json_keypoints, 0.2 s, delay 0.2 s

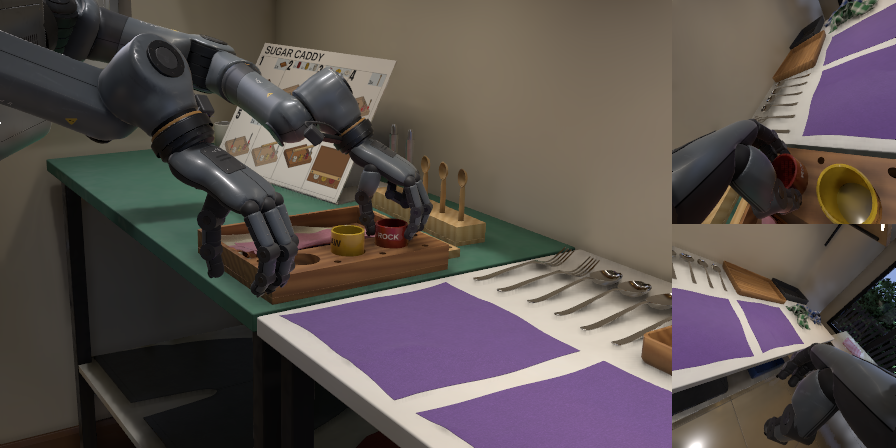R 507 -369 946, 0 -1 -100, 91 -41 1, 55, tips 16 11 124, 27 82 125, 6 83 125, -16 83 121. L 662 67 866, 3 0 -100, -98 18 -3, 42, tips 17 -17 124, 26 -75 124, 6 -75 125, -14 -43 56. Base. Camera 645 -1252 1264, -5 96 -29, 100 6 2
{"right": {"points": [506.2, -367.5, 1066.3, 472.4, -353.3, 946.0, 541.1, -383.8, 946.6], "thumb": [16.4, 10.8, 123.6], "index": [26.8, 82.5, 124.6], "middle": [5.6, 82.6, 124.7], "ring": [-15.8, 82.6, 121.4]}, "left": {"points": [658.6, 67.1, 985.6, 631.7, 72.5, 864.8, 692.7, 61.1, 866.6], "thumb": [16.6, -16.7, 123.5], "index": [26.1, -75.2, 124.4], "middle": [5.6, -75.4, 124.6], "ring": [-13.6, -43.0, 56.0]}, "base": [0.0, 0.0, 0.000]}

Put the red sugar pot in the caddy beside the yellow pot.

{"right": {"points": [506.5, -367.5, 1066.3, 472.4, -353.1, 946.0, 541.7, -383.8, 946.5], "thumb": [16.3, 10.9, 123.6], "index": [26.4, 82.7, 124.5], "middle": [5.6, 82.8, 124.8], "ring": [-15.3, 82.8, 121.4]}, "left": {"points": [658.6, 68.0, 985.4, 627.9, 74.1, 864.4, 696.6, 61.4, 866.5], "thumb": [16.7, -11.4, 123.7], "index": [26.3, -79.4, 124.5], "middle": [5.6, -79.5, 124.8], "ring": [-13.4, -42.5, 56.4]}, "base": [0.1, 0.0, 0.000]}
